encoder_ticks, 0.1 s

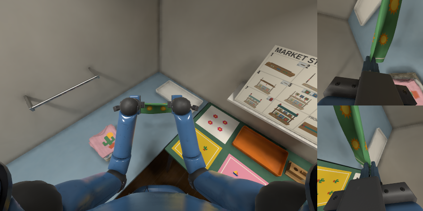R joints -20 12 124 -14 -96 -76, 565 -91 294, 67 0 -74, 74 1 67, 9. L joints -16 11 126 -11 -96 -79, 563 119 294, 67 0 -74, -74 0 -67, 4. Torso joints 737. Base. Head 0 52. Camera 105 1 857, 62 0 -78, 0 -100 0
1816,2188,3463,1892,952,1179,9,1864,2172,3485,1927,954,1150,4,737,0,0,2048,2048,2635

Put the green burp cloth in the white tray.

1815,2189,3462,1891,952,1179,0,1866,2172,3485,1928,954,1148,0,737,6,0,2038,2048,2637
